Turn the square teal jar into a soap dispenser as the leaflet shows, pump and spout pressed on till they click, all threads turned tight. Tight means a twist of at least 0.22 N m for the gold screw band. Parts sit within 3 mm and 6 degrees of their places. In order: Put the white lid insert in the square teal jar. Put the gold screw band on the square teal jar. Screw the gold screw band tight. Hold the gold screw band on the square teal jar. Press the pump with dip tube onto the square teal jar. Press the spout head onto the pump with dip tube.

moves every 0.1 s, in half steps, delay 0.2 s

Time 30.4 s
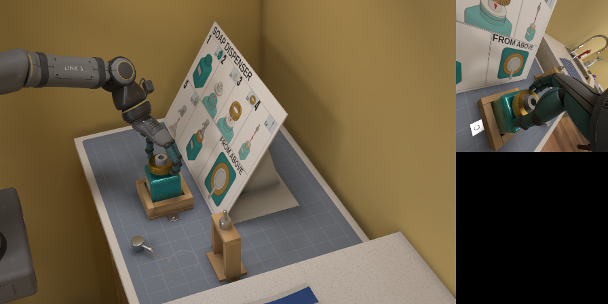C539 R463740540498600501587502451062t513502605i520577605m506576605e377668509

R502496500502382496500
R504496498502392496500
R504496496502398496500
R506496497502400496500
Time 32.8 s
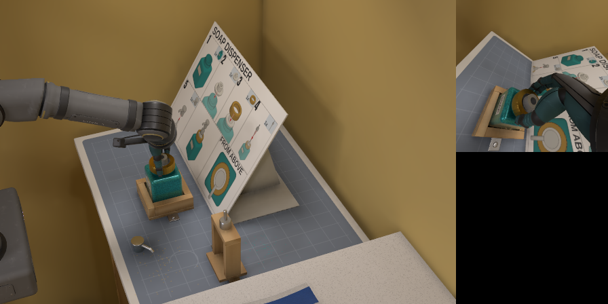C539 R462740540499600500525500597050t512506605i520568605m505569605e386670500

R500500496500628500500
R500500496500618498500t503521497
R500500498500608498500
R502500500500602498500
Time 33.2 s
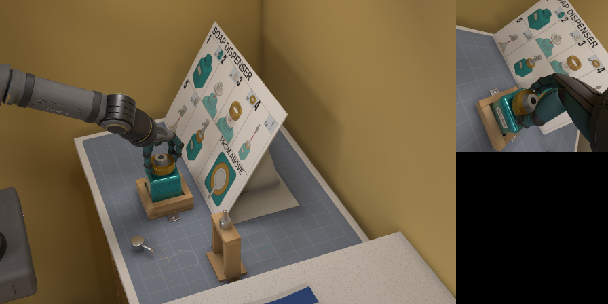C539 R463740539498600500582502557050t512507605i520569605m505569605e372666505

R502500500500600498500
R502500500498606500500t501519498
R502500500496618498500
R504498498496630498500
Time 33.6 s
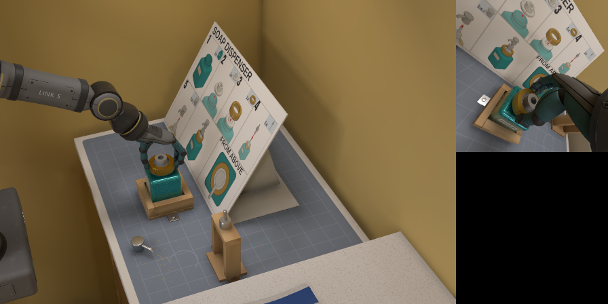C539 R462741539498600501600502507050t513508604i520570605m505570605e369666506

R504498498496640498500
R504498498496646498500
R504498498496648498500
R502498498494640499500
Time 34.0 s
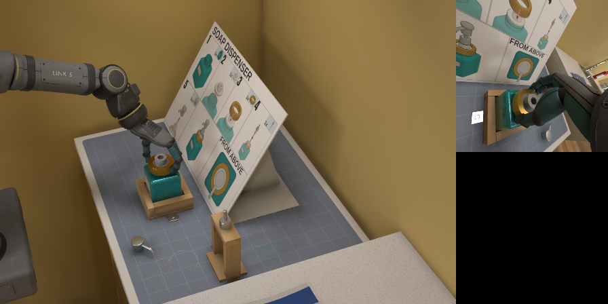C539 R462741539498600502581503442050t513507605i520569605m505569605e379668509

R500498500494628499500
R498500500496610502500t506520498
R496500498496596502500
R498500500498580502500t512520498m499488498
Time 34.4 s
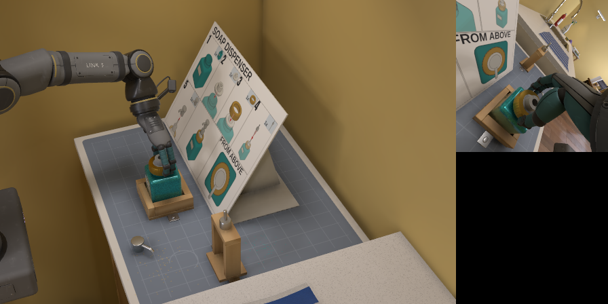C539 R463741539500600501526501403049t506508604i522568605m505570605e394675516

R500500500498568502500t515520498i497490499
R502500500500550500500t517519498e537532512
R504502500500532500500t517517498i497491499m500492498
Rt513512500i498493500m500499500
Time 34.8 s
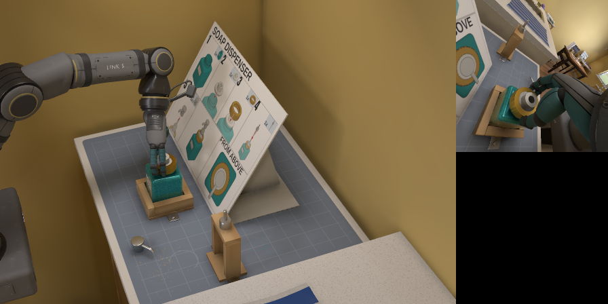C539 R462740539500600500488500401044t507510604i521569605m504564604e400681519

Rt509508500i499495500m500504501
Rt507505500i499497500m500505501
Rt506503501i499498500m501503501
Rt505501501i500499500m501502501
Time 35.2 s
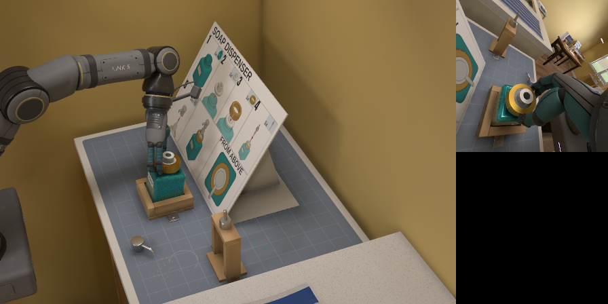C539 R462740540500600501482501402045t510510604i519569605m505565605e402682519

Rm501502500
Rt501502500i500499500m500501500
Rt498502500i500499500m499500500
Rt498501499i500501500m499500500
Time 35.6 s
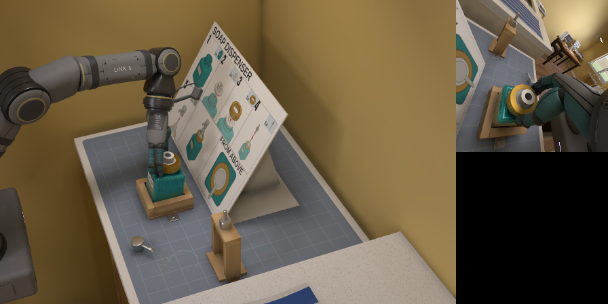C539 R462740539500600501481501402049t511507605i519569605m505567605e402683519

Rt500500499i500502500m500501500
Rt501499500i500503500m500503500
Rt501498500i500504500m500504500
Rt503497501i500504500m500507500
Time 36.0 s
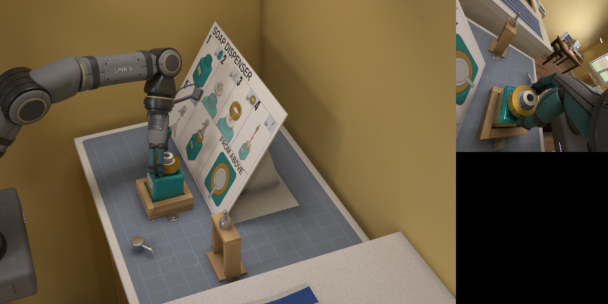C539 R463741539500600500481500402052t509505604i519571605m505568605e402683519

Ri501503500m501507500
Rt503500500i501501500m501505500
Rm500501500
Rt501501500m500499500
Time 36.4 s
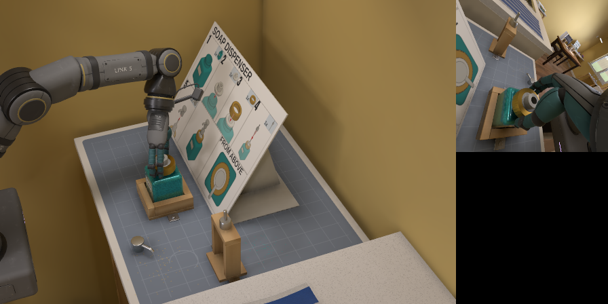C539 R463741539500600500481500402060t512503604i520575606m505576605e402683519

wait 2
R500500498500488500500t500498500i500502500m500501500
R500500498500476500500
R500500498500458500500
R500498498500444500500t500503500i500498500m500497500
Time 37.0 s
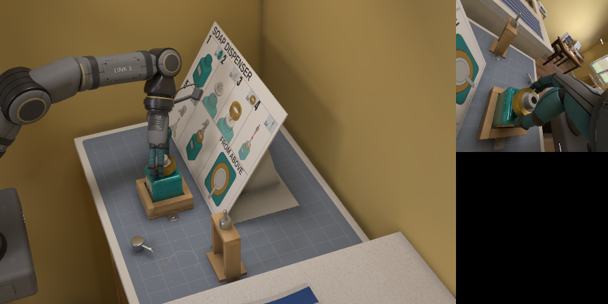C539 R463741539500600500485500401061t512503605i520576606m505576605e402682519

R500498500500446500500t500505500i500496500m500495500
R500498498500454500500i500496500m500495500
R500500500500470500500t500505500i500496500m500495500
Rt500504500i500496500m500499500
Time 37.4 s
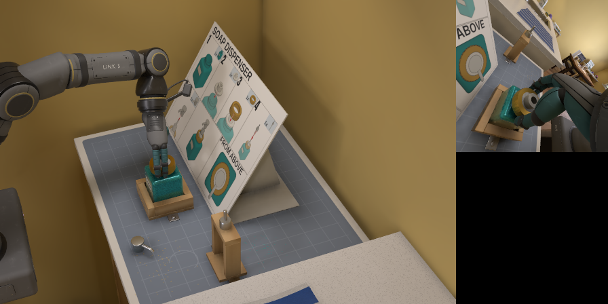C539 R462741539500600500512500401054t512506605i520573606m505572605e397678517

Rt500501500i500501500
R502498500500500500500t500507500i500497500m500496499
R502498500500510500500t500515499i499493500m500492499
R502500500500520500500t501519497i499490499m500490498
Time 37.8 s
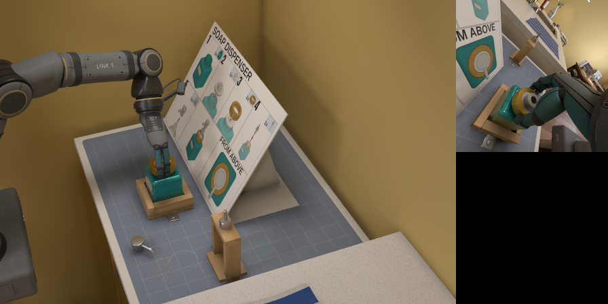C539 R462741539500600500519500402053t513507605i520573605m505572605e395677516

R500500498500528500500m500490498
R500500498500534500500t501519497i499489499m500489498
R500498498500538500500
R502498498500536500500t503520498i499490500
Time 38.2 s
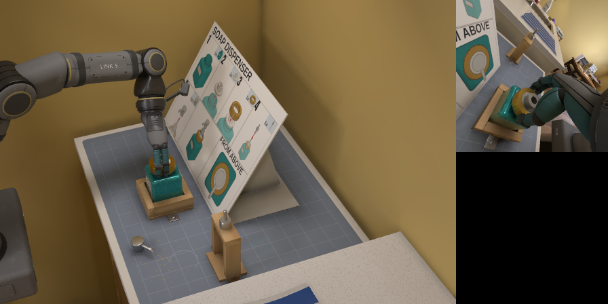C539 R462741539500600500507500400050t511509604i520571605m505570605e397678518

R502498498500532500500t505520498
R500498498500526500500
Rt509519498i498492499
hold
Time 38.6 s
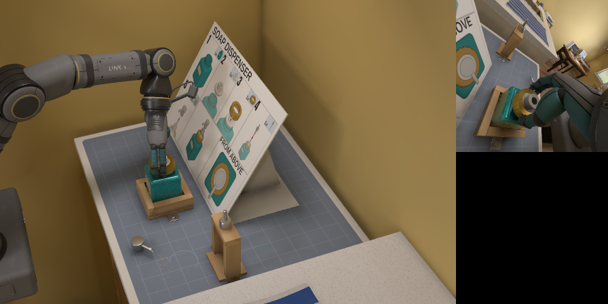C539 R462741539500600500490500400049t507509604i521570606m506570605e400681519

Rt511519498
hold
Rt513519498
hold
Rt510514499i498494500m499493499
R502500498t503505500i499498500m500497500
Rt499500500i500501500m500501500
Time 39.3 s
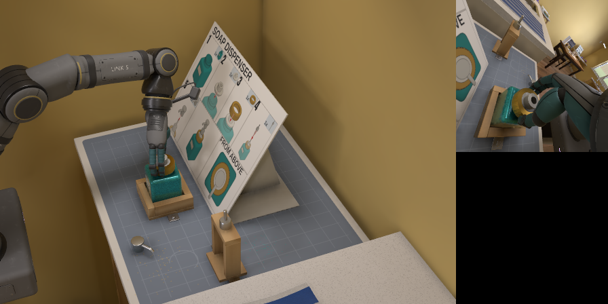C539 R462741539500600500487500401050t508508604i520571605m505570605e401682519

Rt499499500i500501500m500501500
Rt500499500i500502500m500502500
Rt500498500i500502500m500502500
Rt500497500i500503500m500503500
Rm500502500
Rt502498500
Rt504499500
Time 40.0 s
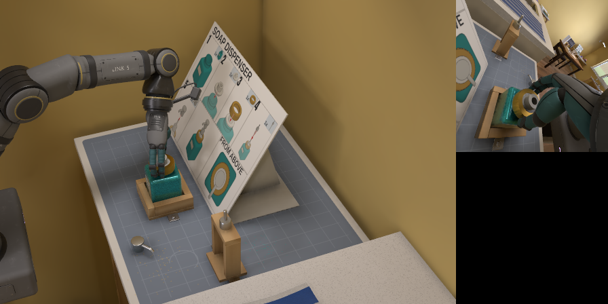C539 R462741539500600500486500401058t507504604i520575605m506574605e401682519

Rt504500500
Rt504501500
hold
hold
R500482500t501498500i500502500m500502500
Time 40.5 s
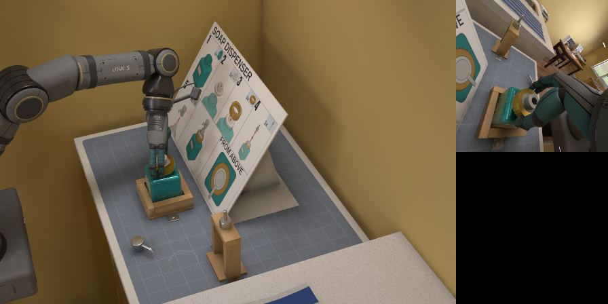C539 R462741539500600500486500401058t512504604i520575605m506574605e401682519

R502462498t501504500i500497500m500497500
R509434487500490500500t500506500i500491500m500491500
R523416470500476500500i500489500m500489500
R542420440500452500500t500505500i500495500m500495500
R560434413500430500500t500505500i500496500m500496500
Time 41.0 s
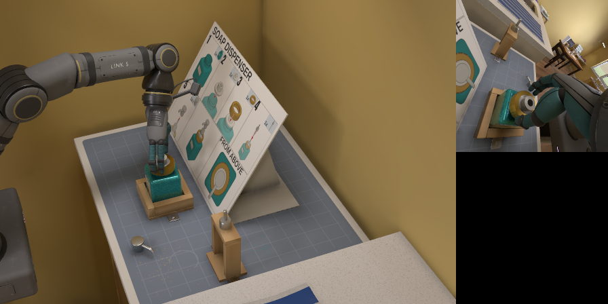C539 R463735538500600500488500401049t513508604i520569605m506569605e400681519

R574454392500412500500e458460438
R581466381500402500500t500500501i500499500m500499500
R584472375498398498500t500505500i499497500m500497500
R586476373498396498500t500502500i500499500m500499500
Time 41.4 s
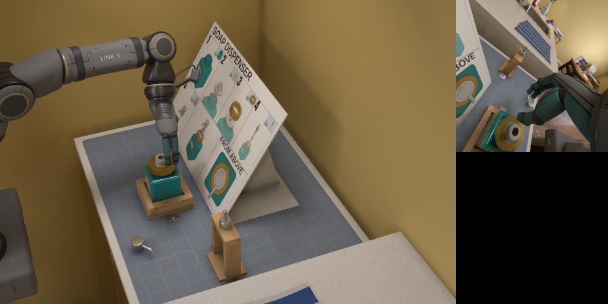C539 R472725526499600501523501403039t513513604i520564605m505564605e394675511

R586478373498396498500t500504499i500498499m500498499
R586482375500396498500t500501500i500501500m500501500
R584494379500400498500t500499500
R577508389500408496500t500499500
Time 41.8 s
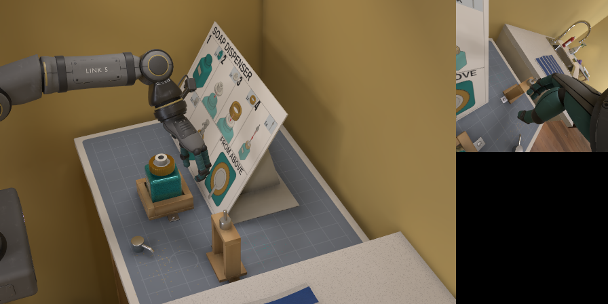C539 R485722508498600501570502429034t513516604i520562605m505562605e390672502

R558526415498432496500
R537538445500458496500
R521542474500478496500
R509542489
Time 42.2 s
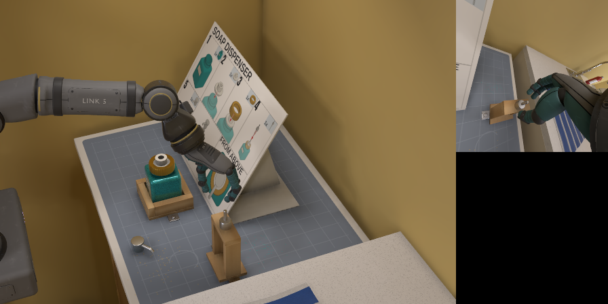C539 R496723492499600500594501466036t513515604i520564605m505563605e393674494

hold
hold
R500508500
hold
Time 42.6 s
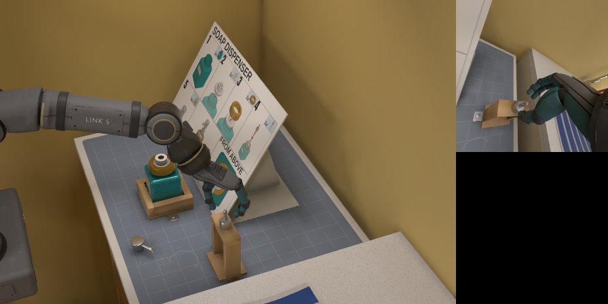C539 R497729490500600500596500472036t513515604i520564605m505563605e393675493

hold
hold
hold
R500516498
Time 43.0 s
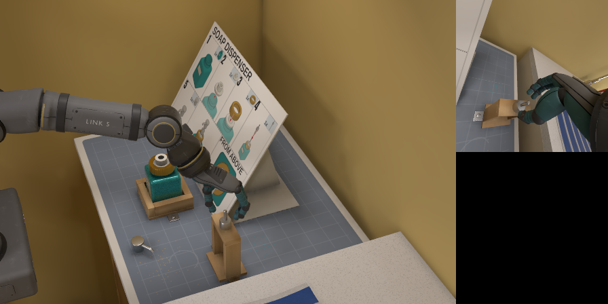C539 R497729490500600500596500472036t513515604i520564605m505563605e393675493

R500532498t500503500i500497500m500497500
R500542498t500508500i500491500m500492500
R500540500t500512500i500488500m500488500
R500528500t500504500i500496500m500497500
Rt501506499i500496499m500497499
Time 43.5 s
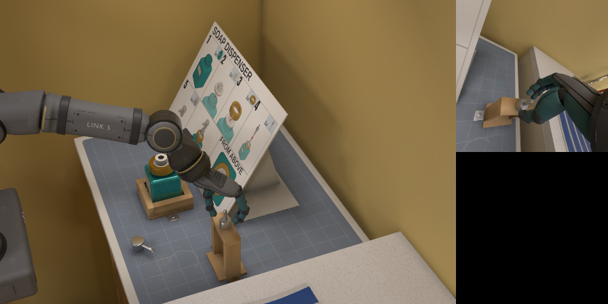C539 R497734490500600500596500472026t513520604i520558606m506558605e394675493

Rt502515495i499493497m499494497
Rt502523492i498488496m499489495
hold
Rt501515496i499492498m500493498
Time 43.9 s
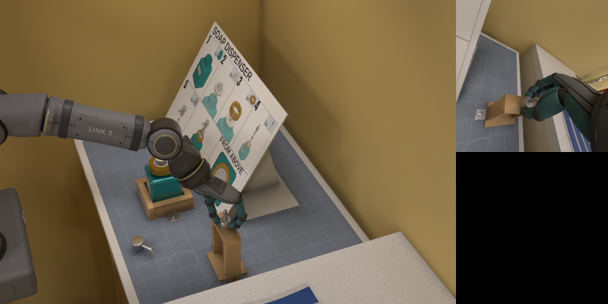C539 R497736490500600500596500472018t513525604i520554605m505554605e394675493

Rt502515495
Rt502518494i499490497m500491497
R502498500t502521492i498488496m500490496
R502484500e499500494
R502462500t502522492i497488496m500489496e497498494
R500428500
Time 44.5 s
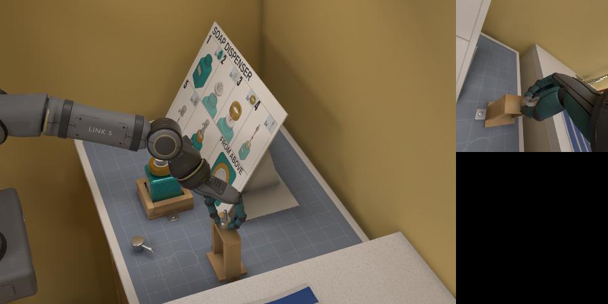C539 R497736490500600500596500472017t513525604i521554605m505554605e394675493

R500400498
R500382500
R500374504
R491374515500496500500
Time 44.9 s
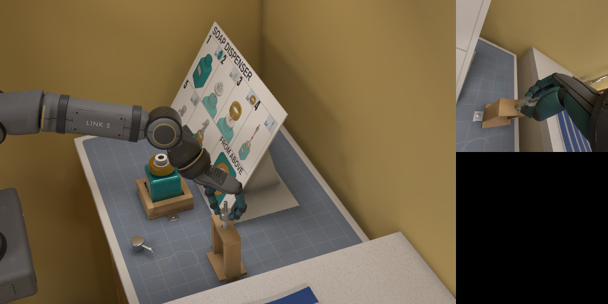C539 R497726490500600500596500472017t513525604i519554605m505554605e393675492

R477382532500490500500
R454408562500482500500
R435436588500474500500
R421462611500466502500
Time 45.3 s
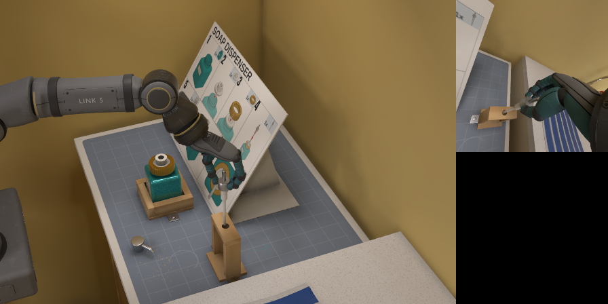C539 R496707492500600500597500475017t513525604i519554605m505554605e391673494

R414478621500464502500
R410486626500462502500
R410490628500462500500
R410492628500460500500
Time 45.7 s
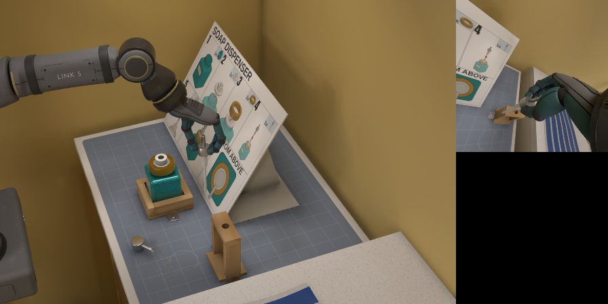C539 R484701508500600500600500491017t513525604i519554605m505554605e380668500

R412496626500462502500
R417510617502464502500
R428524602502468502500
R449536572
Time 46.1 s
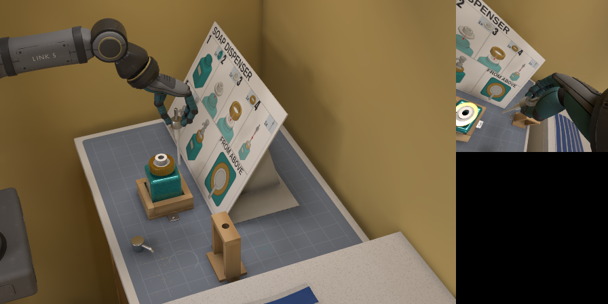C539 R470700528501600499599499512017t513525604i519554605m505554605e368666506

R470540541
R488532517500494500500
hold
hold
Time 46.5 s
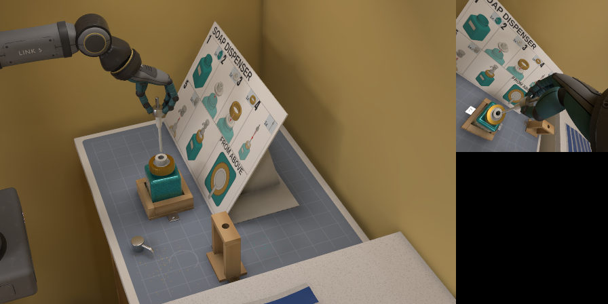C539 R462705539500600500597500523017t513525604i519554605m505554605e362666508

hold
hold
hold
hold
R502506500t502526489i499486495m500487494
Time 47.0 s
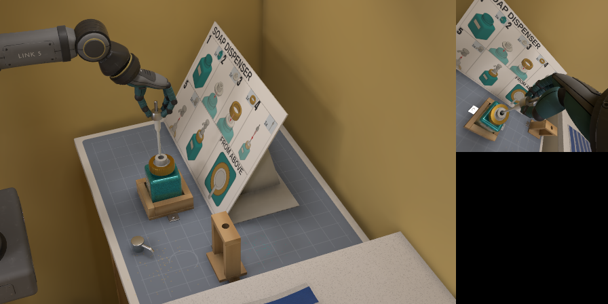C539 R462706539500600500597500524017t513525604i519554605m505554605e362666508

R502514500498500500500t502527488
R502526500i498486495m499486493
R502538498
R502558498
R502574498500500498500
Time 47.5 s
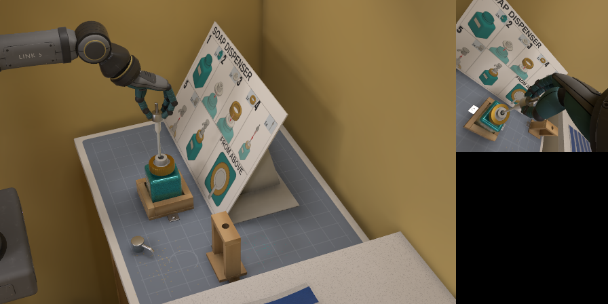C539 R462709539501600499597500524016t511526604i521553605m505554605e362666508

R500582498
R500580498
R500572498
R502564500
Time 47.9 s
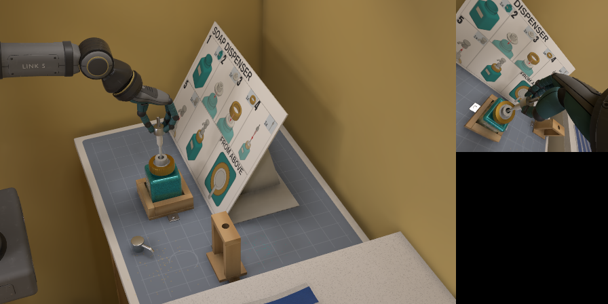C539 R462719539501600499597499524016t511526604i521553605m505554605e362666508

R502556500
R502548500
R500540500
R500532500
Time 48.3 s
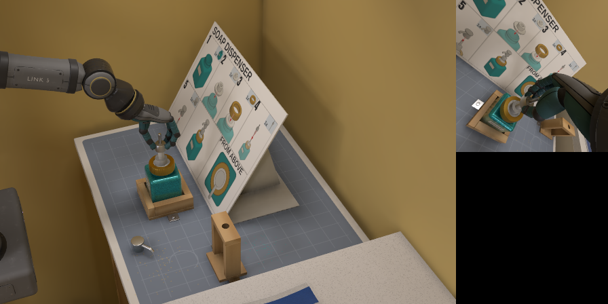C539 R462729539501600499597499524016t511526604i521553605m505554605e364666507

R500526500t505526489i497486495
R502522498
R502522498
R502522498
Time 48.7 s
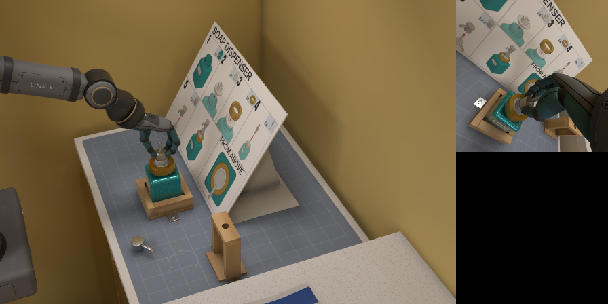C539 R462733539502600499597498524016t511525604i520553605m505554605e365666507

hold
hold
hold
R500512498t504526489m500488495
R500506498t504525490i498488496
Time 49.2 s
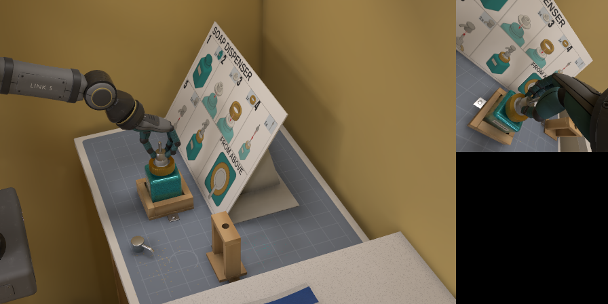C539 R462733540503600499597498524016t512525604i520553605m505553604e365666507

R502498498
R502494498
R502492498t504524491m500489496
hold
hold
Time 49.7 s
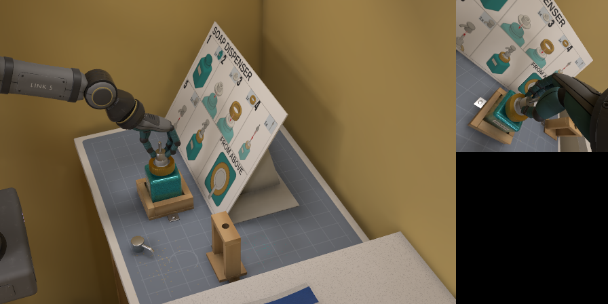C539 R462733540501600499597499524016t512525604i520553605m505554605e365666507

hold
Rt504523492i498488496m500488495
hold
Rt503517494i499491497m500491496
R500500498t501506498i500497499m500497499
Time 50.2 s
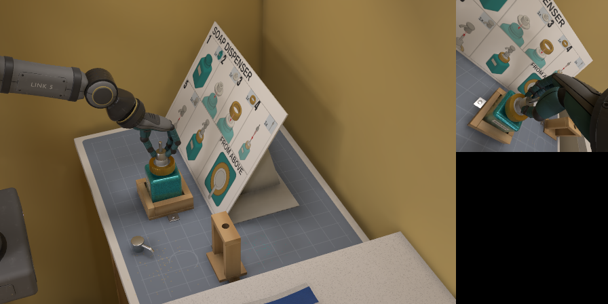C539 R462733539501600499597499524017t512525604i520553605m505554605e365666507

R500502498t500499500i500501500m500501500
Rt500499500
Rt500499500i499502500m500502500
Rt500499500i499502500m500502500
Rt500497500i500504500m500504500
Ri500503500m500502500
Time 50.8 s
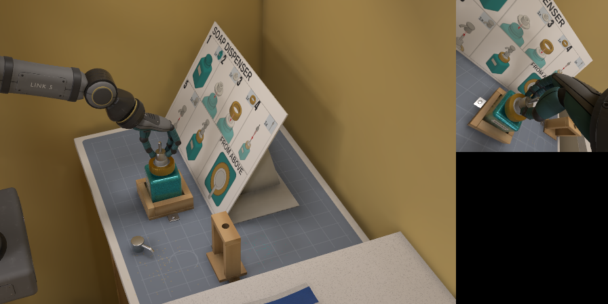C539 R462733539502600499597499524022t512522604i520556605m505556605e365666507

Ri500501500
R502498500t501498500i500502500m500502500
R502484500t501495500i500504500m500504500
R500464500t501498500i500502500m500502500
R499434494500496500500t500497500i500503500m500503500
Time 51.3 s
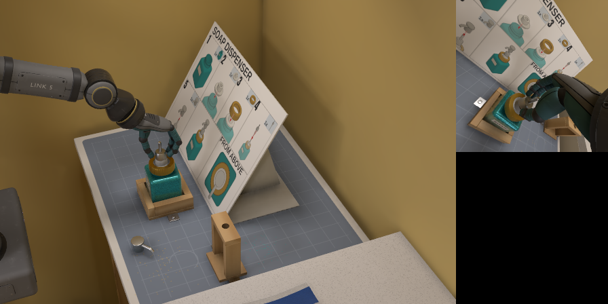C539 R462733539501600499597499524028t512519604i520560605m505560605e365666507

R496418482500490502500t500498500e475500512
R487440449500470502500
R476480415500450502500
R470522391502436502500
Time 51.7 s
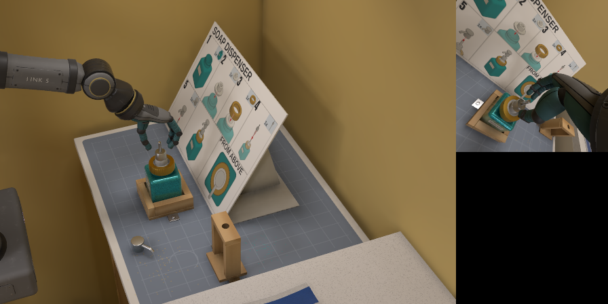C539 R462724538501600499596499526035t512516604i520563605m505563605e361666508

R467550380502428500500
R469570381502428500500
R469584385502430500500
R472598395500436500500
